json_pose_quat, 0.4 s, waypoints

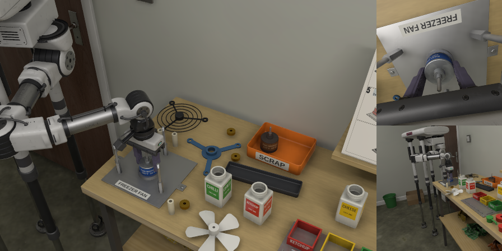R 565 -199 43, 0 0 -100, -92 40 0, 55. Base. Camera 883 -1124 998, -15 75 -64, 99 16 -5
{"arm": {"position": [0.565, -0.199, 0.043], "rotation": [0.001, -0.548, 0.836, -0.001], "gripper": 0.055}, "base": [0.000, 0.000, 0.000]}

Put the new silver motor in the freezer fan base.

{"arm": {"position": [0.565, -0.199, 0.040], "gripper": 0.072}}
